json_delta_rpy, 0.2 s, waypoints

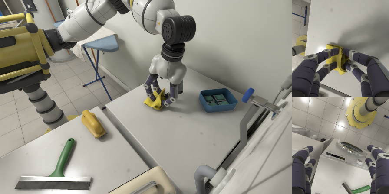R 567 -163 964, 0 0 -100, -48 88 0, 202, tips 30 -117 235, 29 116 235, -29 116 235, -29 -116 235. L 774 627 888, -14 -7 -99, 89 43 -16, 13, tips 29 22 232, 29 -17 231, -29 -21 232, -29 23 233. Camera 1188 292 1396, -62 37 -69, 54 84 -4

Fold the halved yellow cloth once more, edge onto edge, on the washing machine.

{"right": {"position": {"x": 0.1, "y": 0.2, "z": 0.1}, "index": {"index_x": 0.0, "index_y": -0.1, "index_z": 0.0}, "middle": {"middle_x": 0.0, "middle_y": -0.1, "middle_z": 0.0}}, "left": {"position": {"x": -0.4, "y": 0.2, "z": -2.4}, "rotation": {"roll": 0.1, "pitch": 0.1, "yaw": 0.0}, "grip": 0.10, "thumb": {"thumb_x": 0.0, "thumb_y": 1.4, "thumb_z": 0.8}, "index": {"index_x": 0.0, "index_y": -5.0, "index_z": 2.5}, "middle": {"middle_x": 0.0, "middle_y": -0.3, "middle_z": 1.3}, "ring": {"ring_x": 0.0, "ring_y": -1.7, "ring_z": 0.3}}}
